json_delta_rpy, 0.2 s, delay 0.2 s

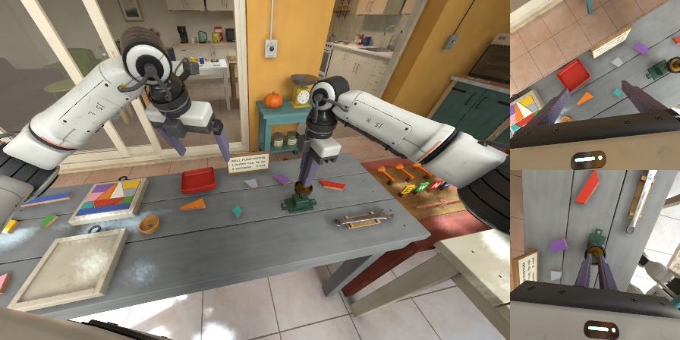R 552 -49 128, 0 0 -100, -88 -47 0, 16. L 501 249 219, 34 0 -94, 2 -100 0, 128. Base. Head 13 42. Camera 151 19 506, 73 17 -67, 23 -97 0

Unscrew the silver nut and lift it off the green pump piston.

{"right": {"rotation": {"roll": 0.0, "pitch": 0.1, "yaw": 23.0}, "grip": 0.09}}
